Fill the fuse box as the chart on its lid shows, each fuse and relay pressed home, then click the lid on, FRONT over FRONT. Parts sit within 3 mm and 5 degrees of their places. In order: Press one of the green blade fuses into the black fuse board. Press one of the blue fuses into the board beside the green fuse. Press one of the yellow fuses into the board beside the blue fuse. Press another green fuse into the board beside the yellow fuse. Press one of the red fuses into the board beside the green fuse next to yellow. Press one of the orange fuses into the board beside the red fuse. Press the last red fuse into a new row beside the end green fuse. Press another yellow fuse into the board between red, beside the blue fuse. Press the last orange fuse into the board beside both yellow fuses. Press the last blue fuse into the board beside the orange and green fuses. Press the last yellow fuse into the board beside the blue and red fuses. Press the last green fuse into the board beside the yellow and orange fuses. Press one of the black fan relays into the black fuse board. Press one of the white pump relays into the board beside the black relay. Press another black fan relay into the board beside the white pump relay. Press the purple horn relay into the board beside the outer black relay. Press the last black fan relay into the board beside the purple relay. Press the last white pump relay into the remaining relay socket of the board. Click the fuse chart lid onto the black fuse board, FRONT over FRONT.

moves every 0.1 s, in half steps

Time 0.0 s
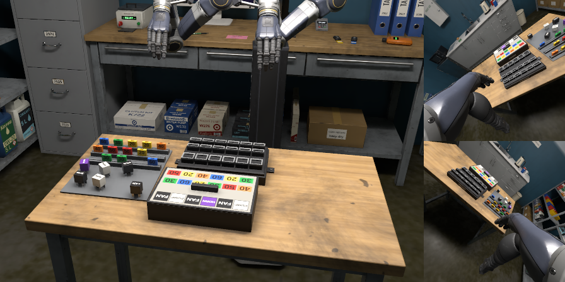C528 R457610642500600500493500400096t515488623i521606624m504606625r487607622l472604602e456617717 L540602589500600500507500600096t515512623i521394624m504394625r487393622l472396602e556606667

R502498503 L502498503
B502498500
B508494499
B516489497
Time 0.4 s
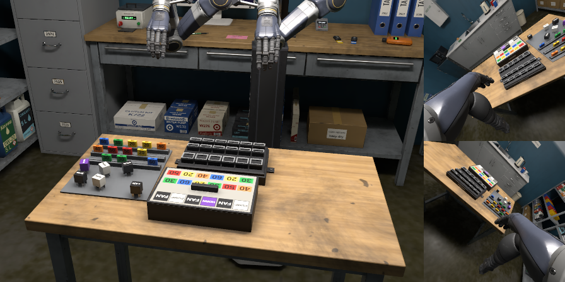C528 R455609641500600500493500400096t515488623i521606624m504606625r487607622l472604602e455617716 L538602588500600500507500600096t515512623i521394624m504394625r487393622l472396602e555606665

B523483495
B530478494
B537473494
B542469493
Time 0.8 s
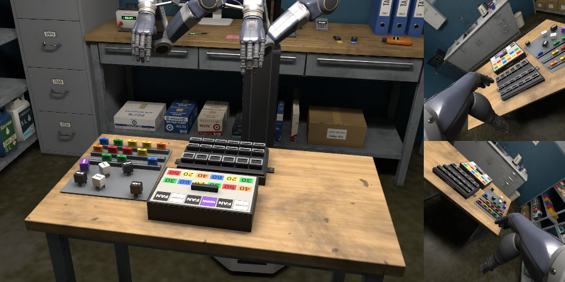C528 R442610629500600500491500400096t515488623i521606624m504606625r487607622l472604602e445617706 L524602574500600500509500600096t515512623i521394624m504394625r487393622l472396602e544606654

R502500499 L502500499 B546466491
B550463490
B553461490
B555460490
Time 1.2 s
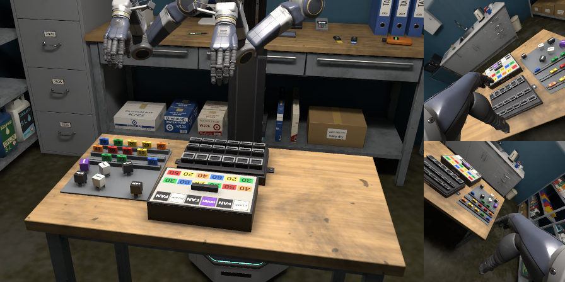C528 R421610612500600500488500401096t515488623i521606624m504606625r487607622l472604602e427617689 L502602554500600500512500599096t515512623i521394624m504394625r487393622l472396602e525606634

B555460490
B554460490
B553461491
B550463491
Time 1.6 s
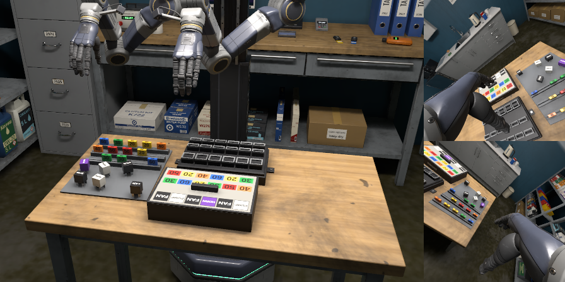C528 R401610595500600500485500401096t515488623i521606624m504606625r487607622l472604602e407617670 L480602536500600500515500599096t515512623i521394624m504394625r487393622l472396602e503606613

B546466491
B541470492
B536474494
B530479495
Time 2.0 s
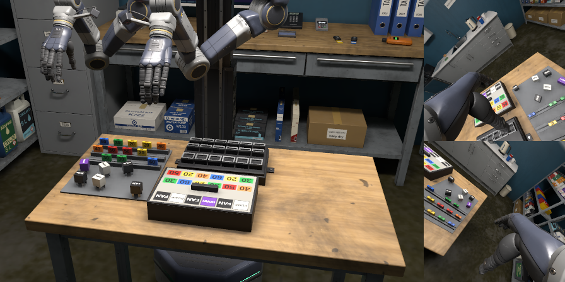C528 R382610581500600500483500401096t515488623i521606624m504606625r487607622l472604602e391617657 L459602519501600500517500599096t515512623i521394624m504394625r487393622l472396602e485606597

B523483496
B515489497
B508494498
hold
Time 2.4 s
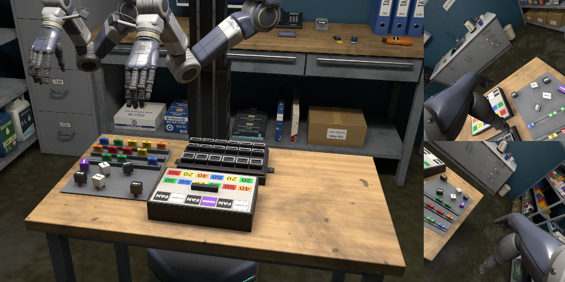C528 R376610577500600500482500402096t515488623i521606624m504606625r487607622l472604602e384617651 L453602515501600500518500598096t515512623i521394624m504394625r487393622l472396602e478606591

hold
hold
hold
hold
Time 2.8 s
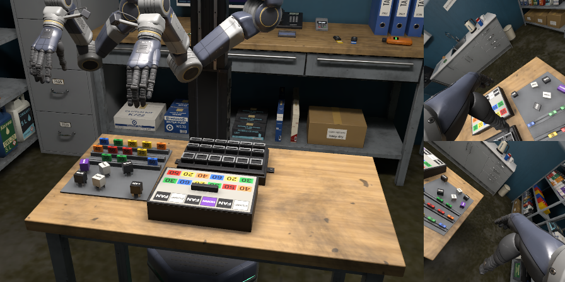C528 R377610577500600500482500402096t515488623i521606624m504606625r487607622l472604602e384617651 L454602515500600500518500598096t515512623i521394624m504394625r487393622l472396602e478606591

hold
hold
hold
hold
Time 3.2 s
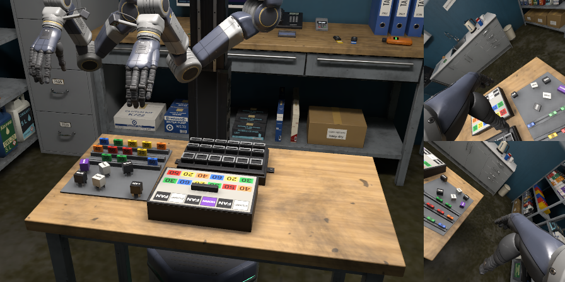C528 R377610577500600500482500402096t515488623i521606624m504606625r487607622l472604602e384617651 L453602515500600500518500598096t515512623i521394624m504394625r487393622l472396602e478606590

hold
E510504
E536515
E568528
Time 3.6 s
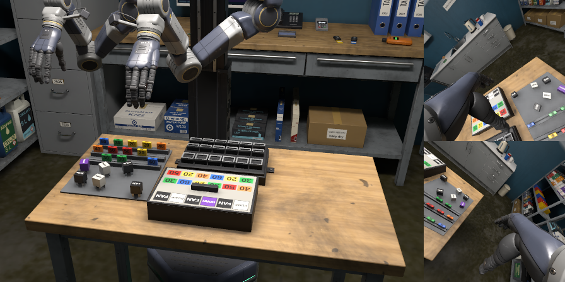C528 R376610577500600500482500402096t515488623i521606624m504606625r487607622l472604602e384617651 L453602515500600500518500598096t515512623i521394624m504394625r487393622l472396602e478606590

E594538
E601541
E587536
E556523
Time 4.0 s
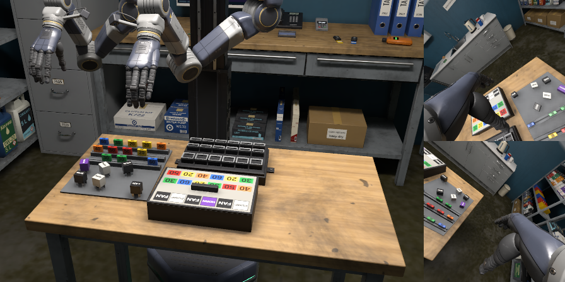C528 R377610577500600500482500402096t515488623i521606624m504606625r487607622l472604602e384617651 L453602515500600500518500598096t515512623i521394624m504394625r487393622l472396602e478606590

hold
hold
hold
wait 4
L504498499
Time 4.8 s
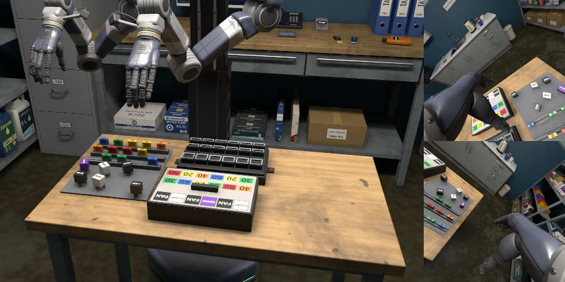C528 R377610577500600500482500402096t515488623i521606624m504606625r487607622l472604602e384617651 L453602515500600500518500598096t515512623i521394624m504394625r487393622l472396602e478606590

L505496495498500502500
L509494489
L512492482496502502500e508502481
L513490476495502505500e513506474
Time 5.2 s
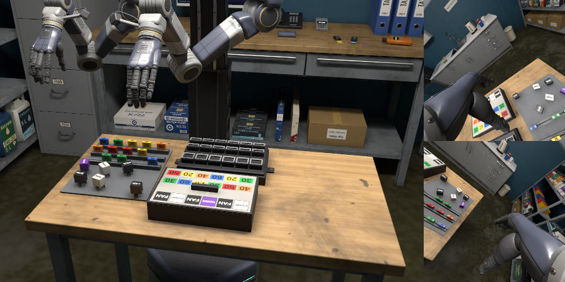C528 R377610577500600500482500402096t515488623i521606624m504606625r487607622l472604602e384617651 L454601512499600498519502598096t515512623i521394624m504394625r487393622l472396602e479606588

L518488469493502505500e514506470
L521484463491502507500e516504468
L525482458491504507500e521504463
L531480456489504507500e527504456
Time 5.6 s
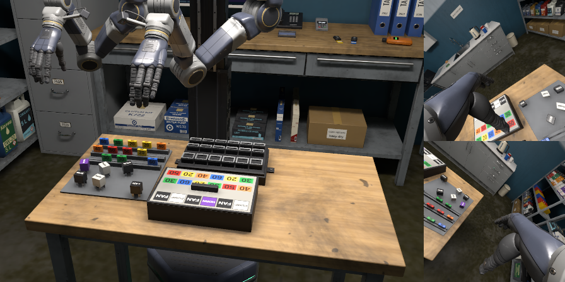C528 R377610577500600500482500402096t515488623i521606624m504606625r487607622l472604602e384617651 L458598503495600492520508598096t515512623i521394624m504394625r487393622l472396602e483607581

L534478451487504508500e530506454
L540476449487504508500e534506451
L545474446485504506500e540506449
L549472445483506506500e548508449
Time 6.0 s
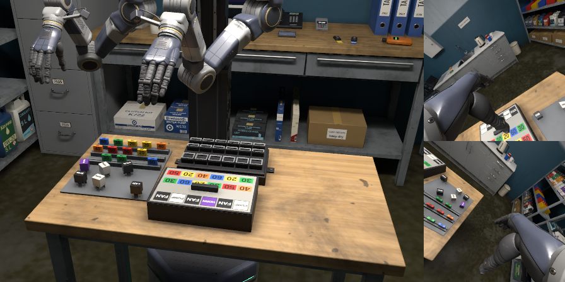C528 R377610577500600500482500402096t515488623i521606624m504606625r487607622l472604602e384617651 L466593491490598483523519595096t515512623i521394624m504394625r487393622l472396602e490609570

L556472446483506506500e554508449
L562472448483506506500e560508450
L566472449483506506500e566510451
L571472453483506506500e573510456
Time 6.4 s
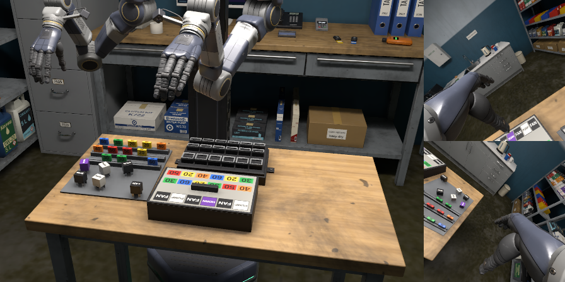C528 R377610577500600500482500402096t515488623i521606624m504606625r487607622l472604602e384617651 L478587479484594471526532591096t515512623i521394624m504394625r487393622l472396602e503610559

L573474456480508505500e577510460
L578474462480508503500e582510465
L582478467482506502500e587510473
L585480473482506502500e592508478
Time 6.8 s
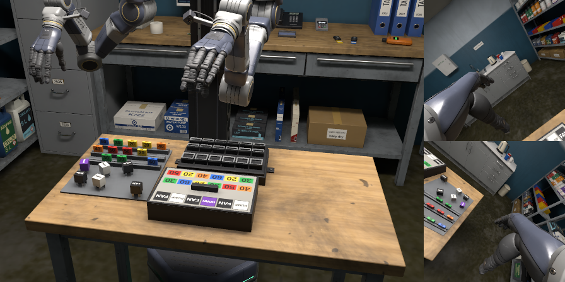C528 R377610577500600500482500402096t515488623i521606624m504606625r487607622l472604602e384617651 L495581469481589459530545584096t515512623i521394624m504394625r487393622l472396602e521613552

L586482479484508504500e595510486
L587486485484508504500e596510494
L588490493486508504500e597510504
L589492501486506504500e596510512
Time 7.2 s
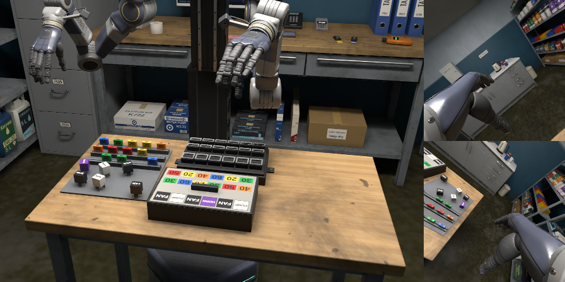C528 R377610577500600500482500402096t515488623i521606624m504606625r487607622l472604602e384617651 L511579465477584451534554577096t515512623i521394624m504394625r487393622l472396602e543615550

L587492505488506504500e595506518
L572488509490508503500e595498520
L544482511492510499500e595482516
L513484510497512492500e590466511
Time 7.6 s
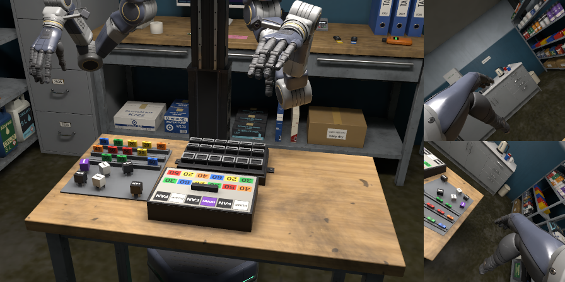C528 R377610577500600500482500402096t515488623i521606624m504606625r487607622l472604602e384617651 L527576466473579445538561569096t515512623i521394624m504394625r487393622l472396602e564614554

L495494507503510490500e581454506
L495510505509508489500e576450508
L502524504513504488500e570450513
L515536504515502488500e567448518
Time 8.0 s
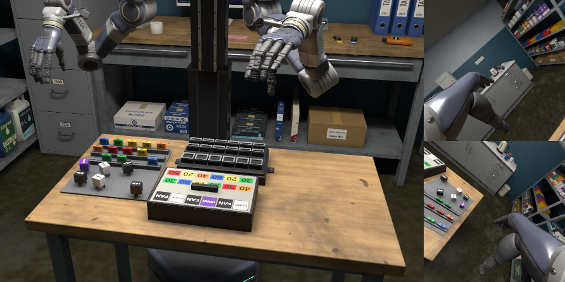C528 R377610577500600500482500402096t515488623i521606624m504606625r487607622l472604602e384617651 L527578467477584451547554570096t515512623i521394624m504394625r487393622l472396602e581603556

L527548507517498488500e566448524
L539554507519494490500e562448528
L549560508521492491500e554448529
L558562511523490491500e548450532
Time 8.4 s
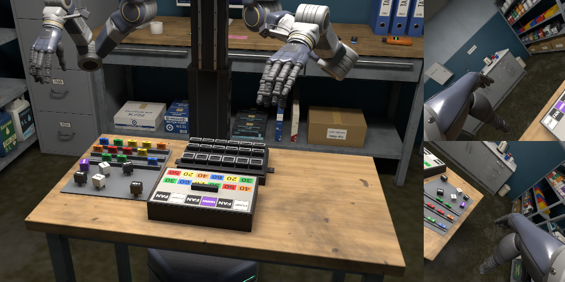C528 R377610577500600500482500402096t515488623i521606624m504606625r487607622l472604602e384617651 L535590468486592463548539578096t515512623i521394624m504394625r487393622l472396602e594592562

L564564514523488493500e545452535
L569562517521486493500e541452537
L573560521522482495500e535456536
L575556523520482495500e528460533
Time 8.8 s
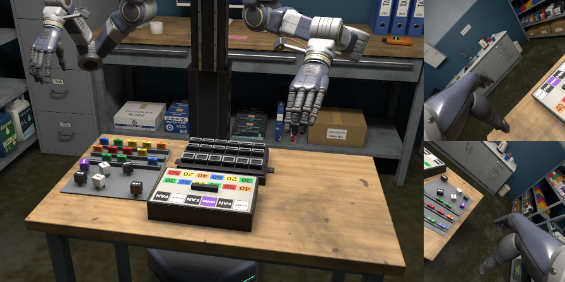C528 R377610577500600500482500402096t515488623i521606624m504606625r487607622l472604602e384617651 L550604472494597478541522589096t515512623i521394624m504394625r487393622l472396602e603582571

L574552525520482495500e524462531
L572546527518482498500e520466528
L568542528516484498500e518466528
L562536526512486498500e513474523
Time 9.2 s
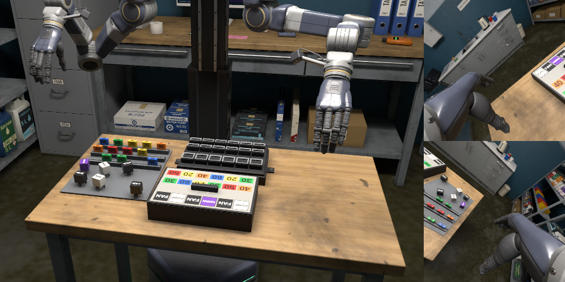C528 R377610577500600500482500402096t515488623i521606624m504606625r487607622l472604602e384618651 L565614477497599490530510595096t515512623i521394624m504394625r487393622l472396602e608574578

L554528525510486497500e511476521
L545524522510488499500e508478517
L537518519508490499500e505484511
L528512515506492499500e504486512
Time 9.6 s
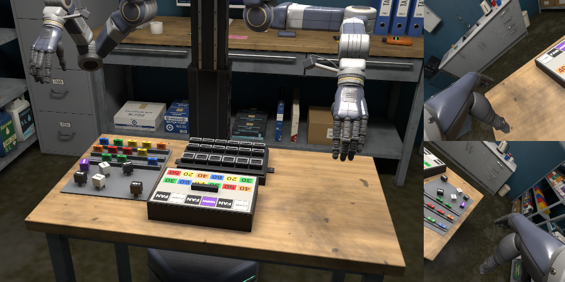C528 R377610577500600500482500402096t515488623i521606624m504606625r487607622l472604602e384617651 L576621482499600498521502598096t515512623i521394624m504394625r487393622l472396602e611570582

L518508512504494499500
L509504507
hold
hold
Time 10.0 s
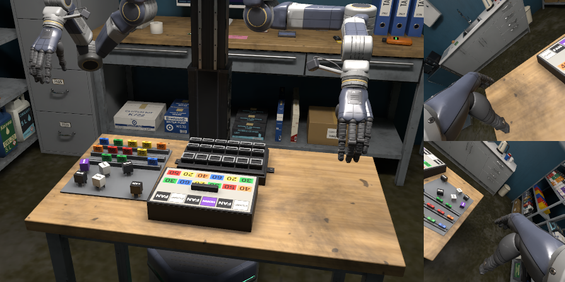C528 R377610577500600500482500402096t515488623i521606624m504606625r487607622l472604602e384617651 L579623484500600500517500599096t515512623i521394624m504394625r487393622l472396602e611569583

hold
hold
hold
L499496504
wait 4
Ri501500500r500494501l500499500
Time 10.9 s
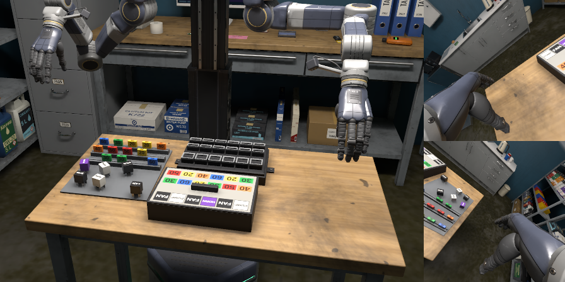C528 R377610577500600500482500402096t515488623i521606624m504606625r487607622l472604602e384617651 L579622484500600500517500599096t515512623i521394624m504394625r487393622l472396602e611569583

Ri502500500m501500500r500467498l502482507
Rm502500500r502438474l505451500
Ri502500500m502500500r502445453l507438474
Rr503470452l505457455
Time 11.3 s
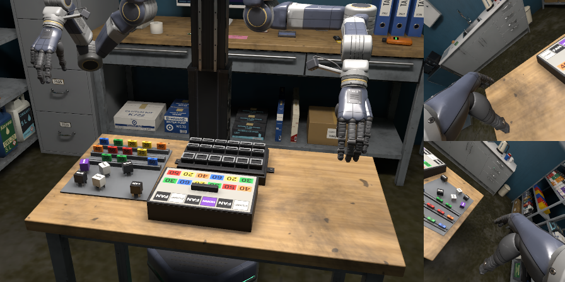C528 R377610577500600500482500402096t515488623i524605624m506606625r490542587l478544591e384617651 L579622484500600500517500599096t515512623i521394624m504394625r487393622l472396602e611569583

Rl503484459
Rl500499480
hold
R506504499t500507501i500490501m500492500r500500496l500501498
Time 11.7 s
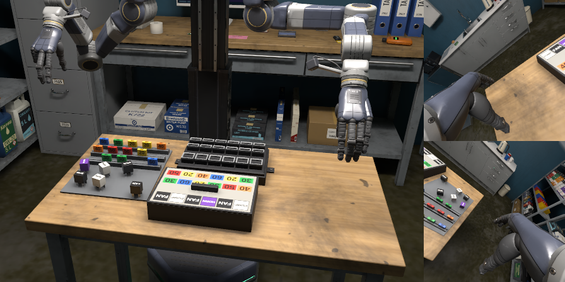C528 R377610577500600500482500402096t515488623i524605624m506606625r490540570l478538561e384617651 L579622484500600500517500599096t515512623i521394624m504394625r487393622l472396602e611569583

R522514495t500512501i500485501m500488500
R543526488t500512501i500487500m500488500
R562538480t500513500i500489500m500488500
R575548474500498500500t500512500i500488500m500488500
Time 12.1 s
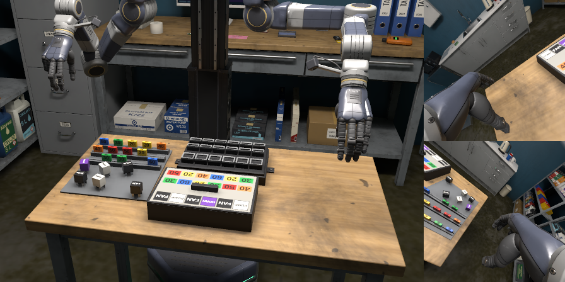C528 R387617573500600500482500402070t515504624i524587625m506590625r490540566l478539560e388623649 L579622484500600500517500599096t515512623i521394624m504394625r487393622l472396602e611569583

R581550473t500513500i500487500m500488500e542540482
R583550473t500512500i500488500m500488500e544538484
R582550475t500511500i500495500m500488500e550540483
R580552476t500509500i500495500m500495500e558542484
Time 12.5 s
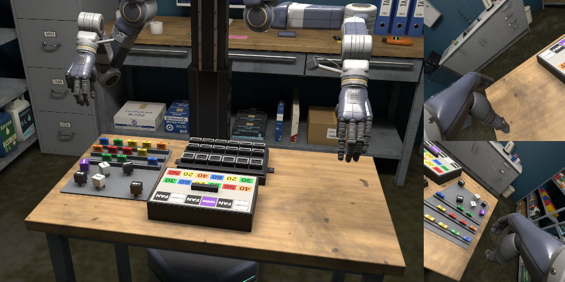C528 R406628567500600500483500401041t515518624i524574625m506575625r490540566l478539560e399632645 L579622484500600500517500599096t515512623i521394624m504394625r487393622l472396602e611569583

R577556474500498500500t500502500i500496500m500495500e565538492
R571558475t500503500m500497500e565530504
R564560480t500504499m500496499l501500499e525506523
R552562483498498500500t500501500m500498500l501500500e474480534
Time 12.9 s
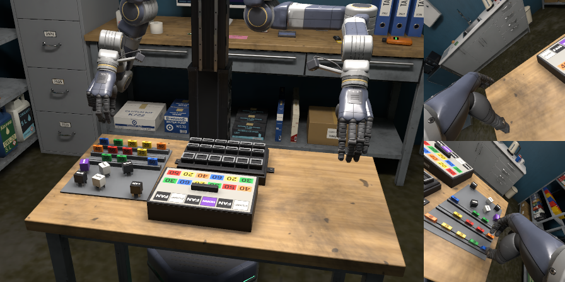C528 R420639562500600501483500401034t515522624i524571625m506571625r490540566l478539560e410637646 L580622484500600500517500599096t515512623i521394624m504394625r487393622l472396602e611569583

R535558491t501509498i499495499m500495499r500501499l501500499e452470532
R520548497t500500501i500501500m500500501l500499500e457472524
R508532501i500501500m500501500e470478514
R502518502e477482507
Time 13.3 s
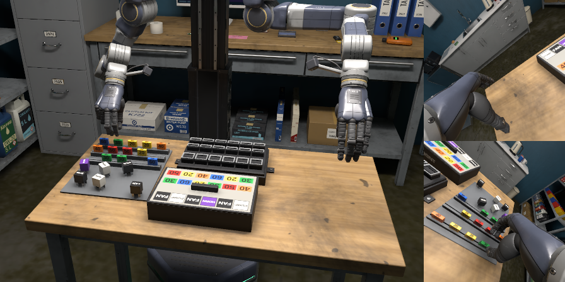C528 R425650560500600500484500401031t515524625i524570625m506570625r490541565l478539560e401631652 L579622484500600500517500599096t515512623i521394624m504394625r487393622l472396602e611569583

R500512502t500498500r500500501e478484505
R500510502e482488502
Re492494501
hold
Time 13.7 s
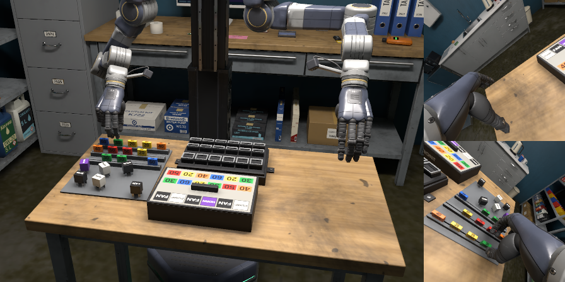C528 R425652560500600500484500401033t515523624i524570625m506571625r490540566l478538560e397629652 L579622484500600500517500599096t515512623i521394624m504394625r487393622l472396602e611569583

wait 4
R499500504
hold
hold
R498498502
hold
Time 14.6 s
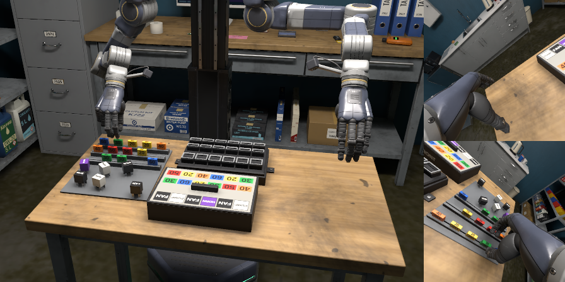C528 R425652560500600500484500401033t515522624i524570625m506571625r490540566l478538560e397628653 L579622484500600500517500599096t515512623i521394624m504394625r487393622l472396602e611569583

Rt500503500i500498500m500498500
R499506504t500506500i500495500m500496500
R499516504m500496500e484488504
R496522502t500505500i500495500m500496500e476482503
